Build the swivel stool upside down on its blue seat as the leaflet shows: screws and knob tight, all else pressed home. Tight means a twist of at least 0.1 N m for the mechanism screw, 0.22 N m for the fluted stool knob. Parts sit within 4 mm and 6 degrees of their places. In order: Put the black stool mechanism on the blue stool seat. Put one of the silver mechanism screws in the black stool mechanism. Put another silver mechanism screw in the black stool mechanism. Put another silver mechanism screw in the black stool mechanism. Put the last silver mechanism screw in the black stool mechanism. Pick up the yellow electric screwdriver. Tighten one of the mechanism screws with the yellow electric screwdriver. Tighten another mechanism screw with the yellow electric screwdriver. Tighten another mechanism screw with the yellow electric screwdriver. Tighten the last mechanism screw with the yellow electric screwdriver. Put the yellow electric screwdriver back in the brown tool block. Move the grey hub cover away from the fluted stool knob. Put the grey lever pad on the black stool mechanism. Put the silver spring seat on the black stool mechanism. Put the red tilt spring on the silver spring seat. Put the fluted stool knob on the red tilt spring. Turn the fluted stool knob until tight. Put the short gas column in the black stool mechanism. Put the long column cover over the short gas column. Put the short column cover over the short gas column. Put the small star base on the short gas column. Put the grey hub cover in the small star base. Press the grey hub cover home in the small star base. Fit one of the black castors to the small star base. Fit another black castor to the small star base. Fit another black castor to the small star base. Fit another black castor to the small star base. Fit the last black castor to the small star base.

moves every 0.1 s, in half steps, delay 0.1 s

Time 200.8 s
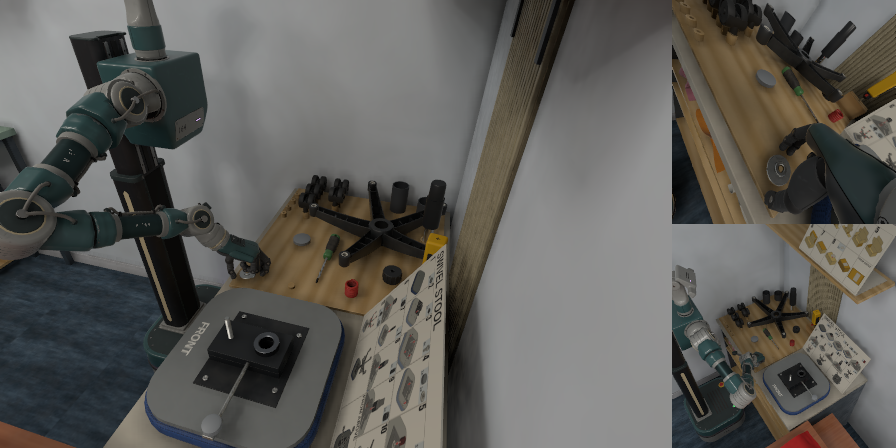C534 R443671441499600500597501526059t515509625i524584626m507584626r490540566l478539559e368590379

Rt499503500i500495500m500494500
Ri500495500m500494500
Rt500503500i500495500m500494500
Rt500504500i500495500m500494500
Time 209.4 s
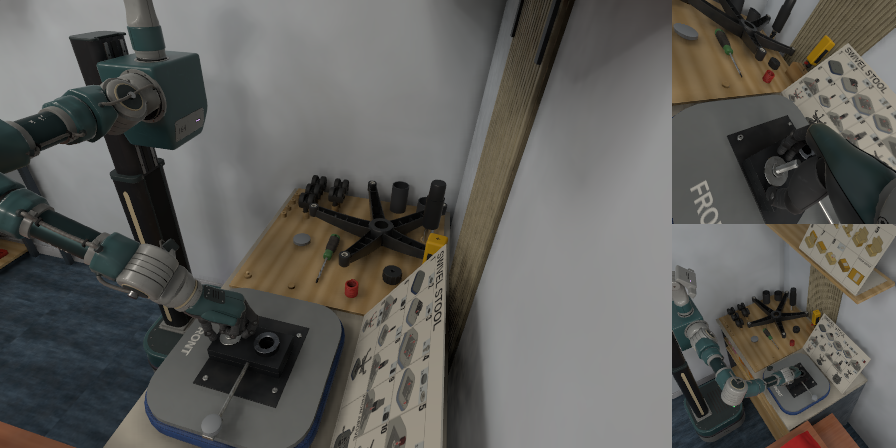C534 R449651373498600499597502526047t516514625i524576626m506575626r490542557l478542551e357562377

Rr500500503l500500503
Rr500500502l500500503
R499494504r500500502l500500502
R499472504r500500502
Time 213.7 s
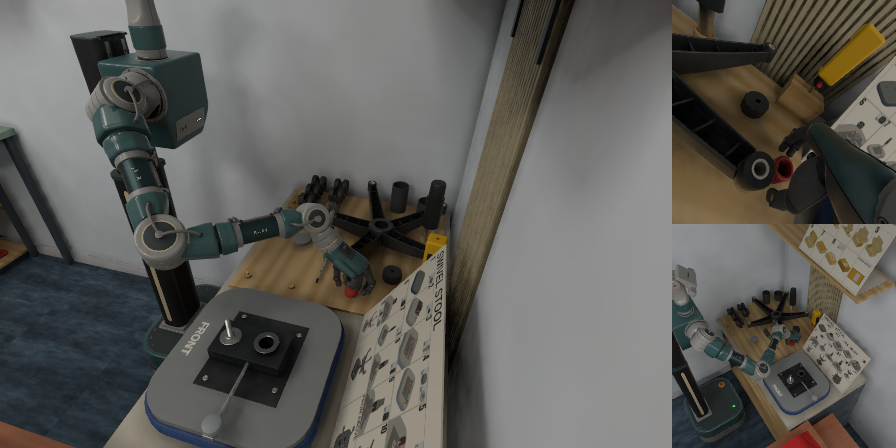C534 R514668425499600500594501466053t515513624i524581625m506581625r490540566l479539559e414615401

Rt500505500i500495500m500495500
Rt500504500i500495500m500495500
Rt500504500i500495500m500495500
Rt500504500i500495500m500495500
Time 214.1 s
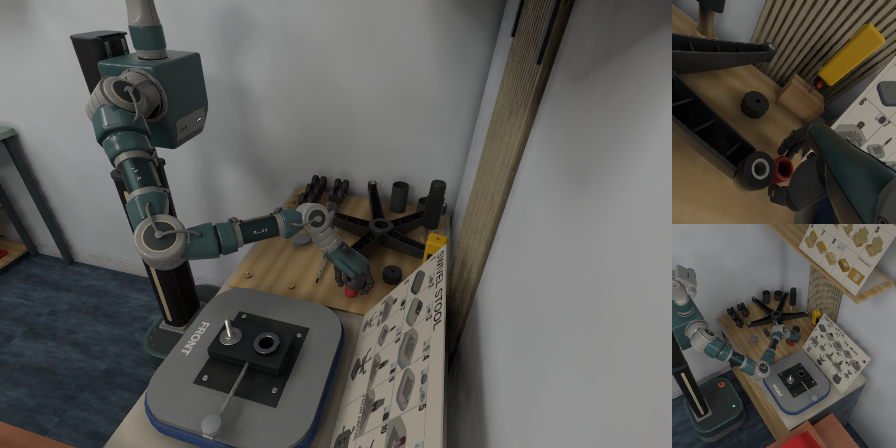C534 R514668425499600500594501466040t515519625i524574625m506574625r490540566l479539559e414615401

Rt500504500i500495500m500495500
Rt500505500i500495500m500495500
Rt500505500i500495500m500495500
Rt500502500i500499500m500499500
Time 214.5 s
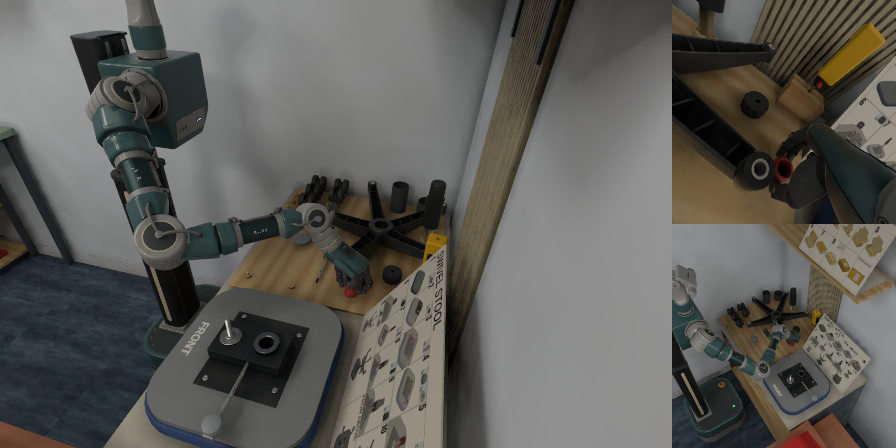C534 R514668425499600500594501466031t515522625i524569626m506569625r490540566l479539559e414615401

Rt500508498i499497499m500497499r500500499
Rt501515496i499494498m500494497r500500497l500500498
Rt501518495i499492498m500492497
R499496501i499492498r500500497l501500497
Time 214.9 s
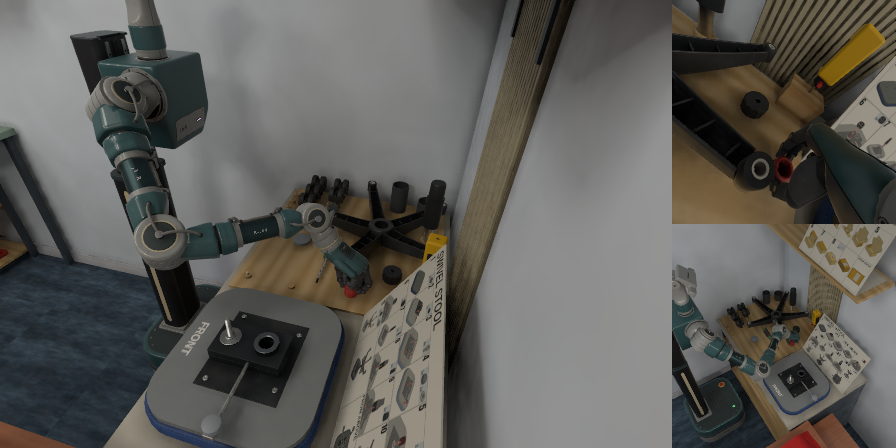C534 R514668425499600500594501466028t515524624i524567625m506568625r490540564l479539558e414615401

R499474501t501517496i499491498m499491497r500500497
R496450499r500500497l501501497
R482430487r500500497
R465424474e474464458
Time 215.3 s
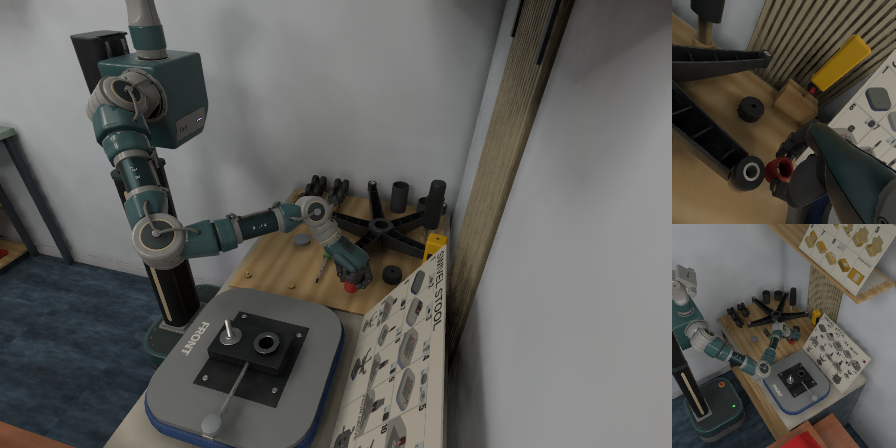C534 R514663425499600500594501466028t515525624i524567625m506568625r490540561l480539555e414614399

R445432459m500491497r500501497l500500498e453460447
R432446447e433460446
R424454441500500500500e423458448
R423458442r499501498l500501499e418452451
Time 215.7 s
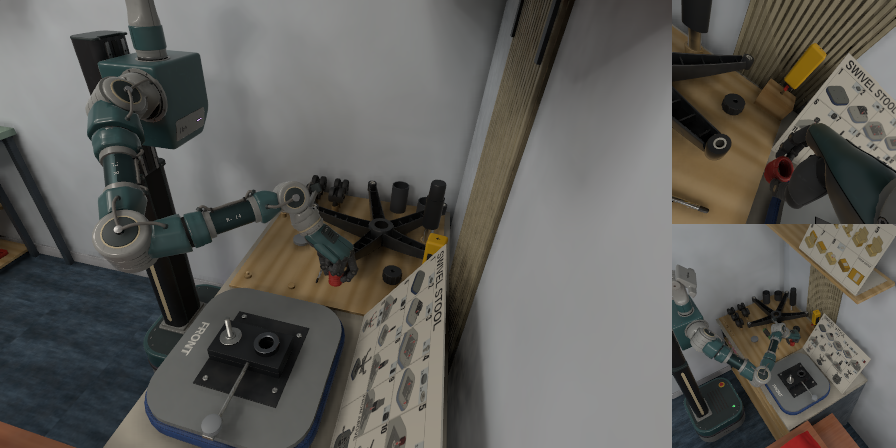C534 R501648415500600499594500466027t515525624i524567625m506568625r491541558l479540553e405606389

R423458442e417444455
R424458441
R424458441r500501499l500501499
R423458442
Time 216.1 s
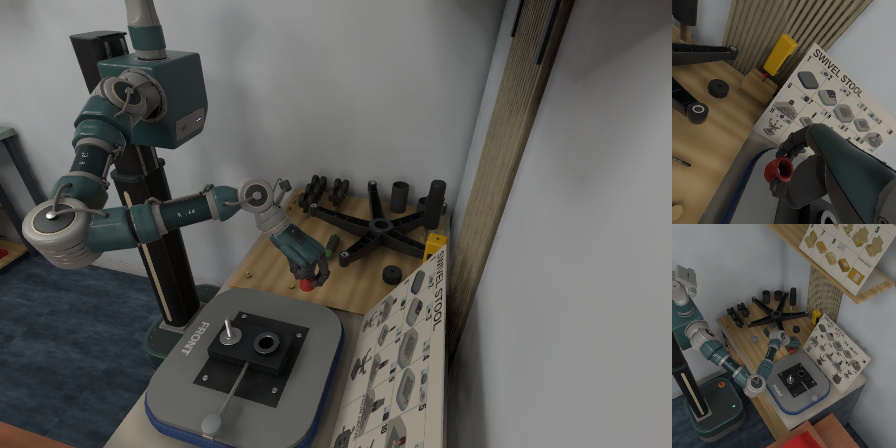C534 R485640402500600499594500466027t515525624i524567625m506568625r490542557l479541552e387594380

R423458442
R424458441
R424458441
R424456441
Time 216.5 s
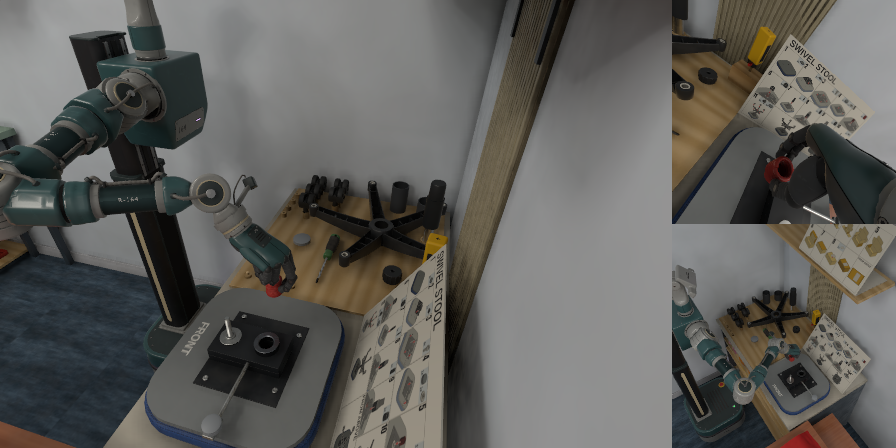C534 R469631388500600499594500466027t515525624i524566625m506568625r490542556l478542551e368575375

R425458443
R429464445
R442488457
R460516470
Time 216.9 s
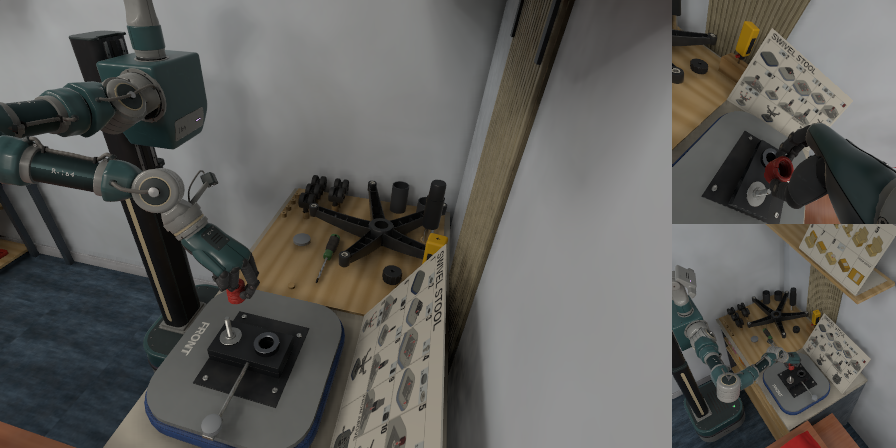C534 R453623376500600499594500466027t515525624i524566625m506568625r490542556l478542551e353551379

R479536484
R493538496
R499526504
hold
